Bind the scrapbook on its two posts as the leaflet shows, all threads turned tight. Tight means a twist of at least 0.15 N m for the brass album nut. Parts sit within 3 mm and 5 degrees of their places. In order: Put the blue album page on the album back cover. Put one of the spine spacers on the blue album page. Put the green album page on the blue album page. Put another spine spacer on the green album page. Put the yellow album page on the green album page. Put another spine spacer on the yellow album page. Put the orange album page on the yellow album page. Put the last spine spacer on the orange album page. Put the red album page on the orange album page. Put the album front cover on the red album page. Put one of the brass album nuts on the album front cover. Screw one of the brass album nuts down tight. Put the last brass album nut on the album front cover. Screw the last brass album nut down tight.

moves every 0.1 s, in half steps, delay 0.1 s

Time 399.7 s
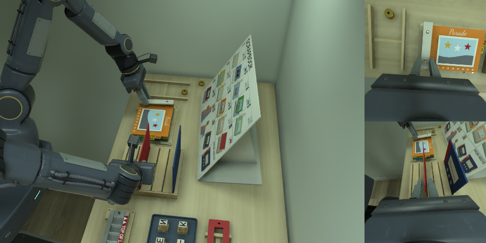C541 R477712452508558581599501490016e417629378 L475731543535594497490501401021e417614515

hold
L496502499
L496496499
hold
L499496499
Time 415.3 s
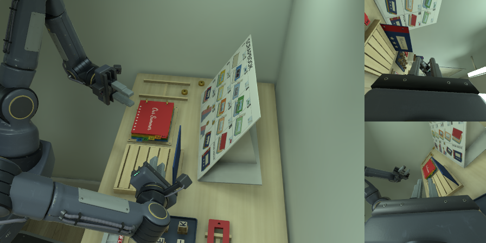C541 R490694436502527596569570479015e423638368 L469689492574501433501400500026e407613523

R510514498485490469500 L498488487
R508512500484488468500 L499494496500502500500
R510512498485488466500 L497498500
R513512498485488466500
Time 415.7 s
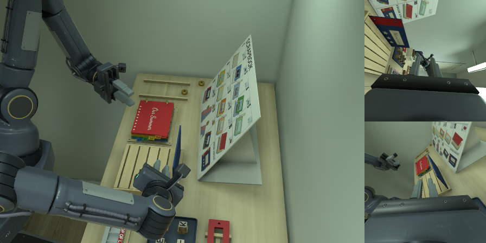C541 R493698436501537593584550479015e424638371 L469686489570500428500400500026e405612521

R513512498485490469500
R511510500484490468500
R510510498485488466500
R510512498485488469500
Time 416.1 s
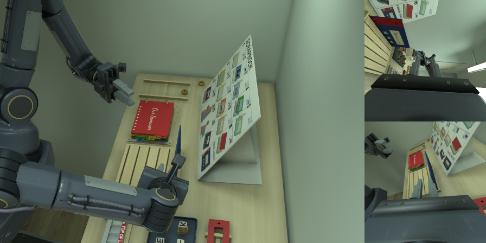C541 R496700436504546588595526482015e424638373 L469686489570500428500400500026e405612521

R511516503487490471500
R511516511487492473500
R506518520491494483500
R503518525496498493500
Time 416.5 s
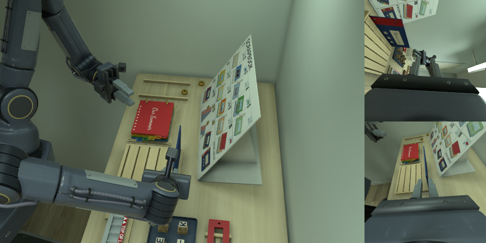C541 R499704437508554584599503489015e424638375 L469686489570500428500400500026e405612521

R500512517
hold
hold
R499498499
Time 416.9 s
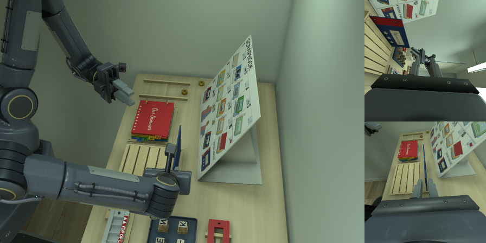C541 R499706440509555583599500490015e425639377 L469686489570500428500400500026e405612521

hold
R499504504
R499510516501500499500
R500516525
R500520531
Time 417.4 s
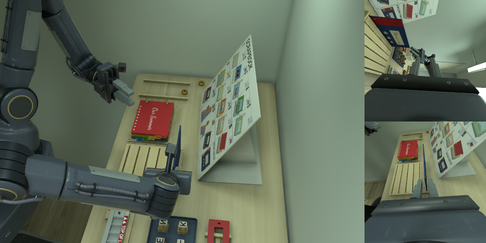C541 R500707442509555583599500489015e426640378 L469686489570500428500400500026e405612521

R502520530
R502516524
R499510516
R499502507
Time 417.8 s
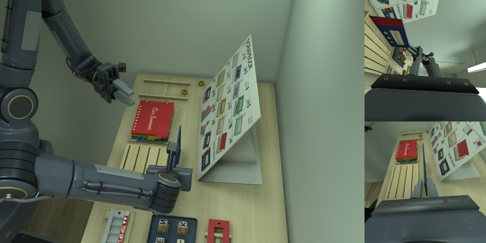C541 R500712448509555583599500490015e428643381 L469686489570500428500400500026e405612521

hold
hold
hold
R496498499500500500485
hold
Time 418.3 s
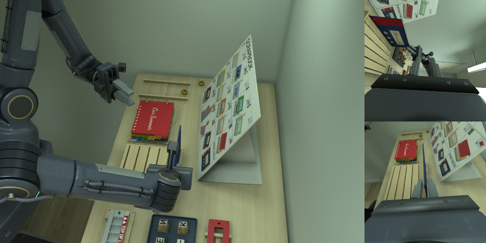C541 R500712449509555583599500489015e428643382 L469686489570500428500400500026e405612521

R499498499
hold
hold
hold
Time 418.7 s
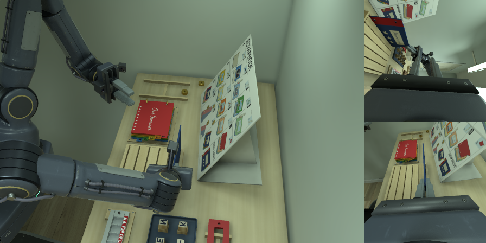C541 R500712449509555583599500490003e428643382 L469686489570500428500400500026e405612521

R496490499
R497472497
R499450499
R497434500501500501500
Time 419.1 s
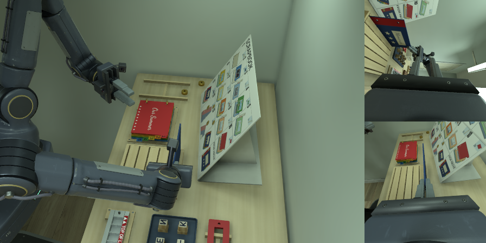C541 R500709449509555583599500489003e428642382 L469686489570500428500400500026e405612521

R494436500506504508500
R490454499512508520500
R484474499515510528500
R484482499516512532500
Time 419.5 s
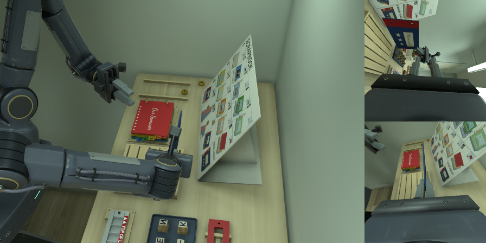C541 R499698449507552585599510486003e425637382 L469686489570500428500400500026e405612521

R484486499516512532500
R483488497517512531500
R484490499517512531500
R484488499516512532500
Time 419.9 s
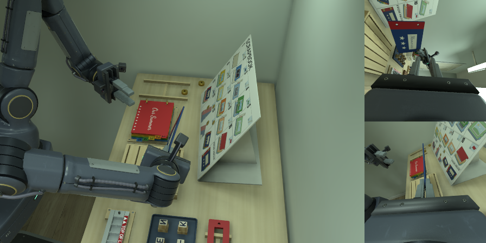C541 R496696449504542590592534480003e425638379 L469686489570500428500400500026e405612521

R486488497516512532500
R486486497516512532500
R486488497516512532500
R486488497517512531500
